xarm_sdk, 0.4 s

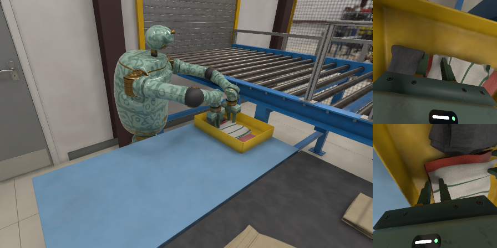R 489 0 44, 11 15 -98, 60 78 19, 20. L 572 128 46, 9 16 -98, 79 -61 -3, 30. Base. Camera 569 -1162 655, -20 86 -46, 97 24 3
right.set_servo_cartesian([489.1, 0.1, 43.5, 169.3, 0.0, 142.6])
right.set_gripper_position(158)
left.set_servo_cartesian([571.6, 127.8, 45.6, -178.2, -10.5, 52.3])
left.set_gripper_position(234)
base.move(0.0, 0.0, 0.0)

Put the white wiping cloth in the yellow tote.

right.set_servo_cartesian([485.5, -5.2, 77.8, 171.3, 0.3, 142.6])
right.set_gripper_position(230)
left.set_servo_cartesian([567.0, 130.2, 79.8, -176.8, -10.8, 52.4])
